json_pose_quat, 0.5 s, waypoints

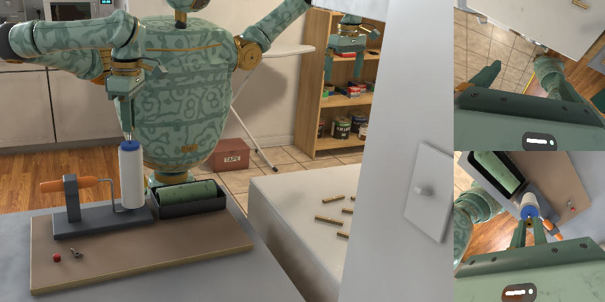R 448 -298 265, 0 0 -100, 78 -63 0, 16. L 411 389 305, 0 0 -100, 0 -100 0, 110. Base. Camera 1393 -608 635, -78 48 -40, 51 86 4
{"right": {"position": [0.448, -0.298, 0.265], "rotation": [0.001, 0.902, 0.432, -0.001], "gripper": 0.016}, "left": {"position": [0.411, 0.389, 0.305], "rotation": [0.000, 1.000, 0.000, 0.000], "gripper": 0.110}, "base": [0.000, 0.000, 0.000]}

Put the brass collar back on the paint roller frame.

{"right": {"position": [0.447, -0.298, 0.250], "gripper": 0.000}}
